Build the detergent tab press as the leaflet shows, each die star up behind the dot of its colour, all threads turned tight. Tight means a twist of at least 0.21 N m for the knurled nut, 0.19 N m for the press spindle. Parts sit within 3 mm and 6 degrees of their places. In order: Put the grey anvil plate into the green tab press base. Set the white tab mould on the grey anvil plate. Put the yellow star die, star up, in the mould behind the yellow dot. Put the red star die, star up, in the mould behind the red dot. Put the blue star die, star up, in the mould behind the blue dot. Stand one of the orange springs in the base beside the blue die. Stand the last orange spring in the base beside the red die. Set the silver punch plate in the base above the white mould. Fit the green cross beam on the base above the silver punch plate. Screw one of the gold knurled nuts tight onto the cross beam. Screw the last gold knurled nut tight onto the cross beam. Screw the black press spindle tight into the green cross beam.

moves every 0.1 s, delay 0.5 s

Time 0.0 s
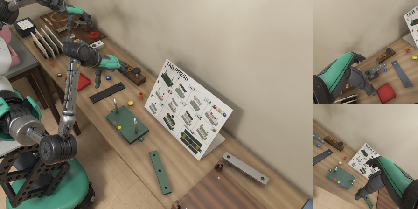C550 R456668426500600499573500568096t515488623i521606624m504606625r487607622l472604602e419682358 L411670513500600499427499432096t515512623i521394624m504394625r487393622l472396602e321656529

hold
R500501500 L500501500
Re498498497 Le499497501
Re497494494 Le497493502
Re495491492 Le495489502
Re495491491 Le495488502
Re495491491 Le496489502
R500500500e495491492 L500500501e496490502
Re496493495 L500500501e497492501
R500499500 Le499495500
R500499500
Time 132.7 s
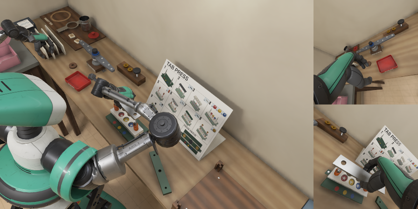C550 R463724440500600500576499566032t514524624i523571625m506571625r490543556l478542551e508669366 L361702507500600500447500415035t515478624i523428626m507428625r490460566l479461559e288688438

R500516499
R499513500
R499507500
R500502500
hold
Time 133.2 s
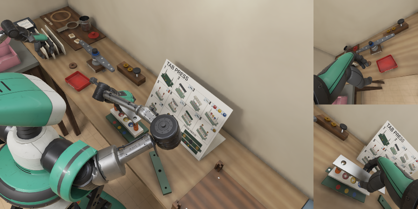C550 R463731439499600500576501565032t514524624i523571625m506571625r490543556l478542551e509673366 L361702507500600500447500415035t515478624i523428626m507428625r490460566l479461559e288688438

hold
hold
hold
hold
R500497499
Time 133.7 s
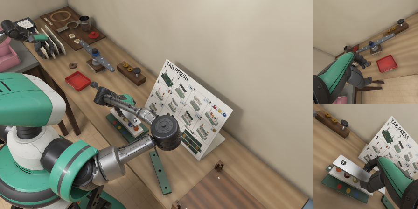C550 R463736439499600500576501565032t514524624i523571625m506571625r490543556l478542551e509675367 L361702507500600500447500415035t515478624i523428626m507428625r490460566l479461559e288688438

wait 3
R500499500
hold
R500502500
R500504500
R500505500
R500504500e499498501
R500503499
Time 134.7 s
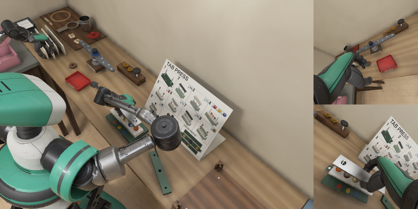C550 R463735439499600500576501565032t514524624i523571625m506571625r490543556l478542551e509675367 L361702507500600500447500415035t515478624i523428626m507428625r490460566l479461559e288688438

hold
hold
R500501499
R500504499
hold
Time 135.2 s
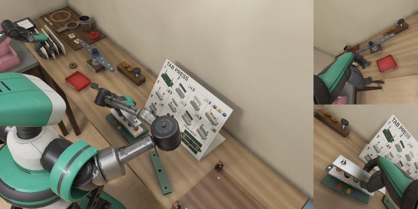C550 R463738439499600500576501565032t515524624i523571625m506571625r490543556l478542551e509675368 L361702507500600500447500415035t515478624i523428626m507428625r490460566l479461559e288689438

hold
hold
R500500499t502522494i499489498m500489496
Rt501508499i500496500m500496499
Rt500499500i500501500m500501500
